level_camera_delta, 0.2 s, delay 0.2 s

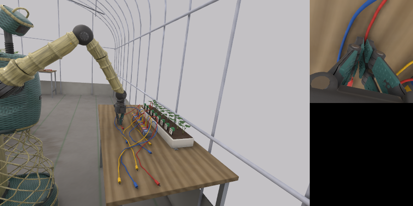R -241 478 1240, 0 100 0, 88 0 47, 4. Base. Camera 498, 2 23 97, 100 -10 0

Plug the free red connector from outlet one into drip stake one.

R494499513501500500496 B500500500
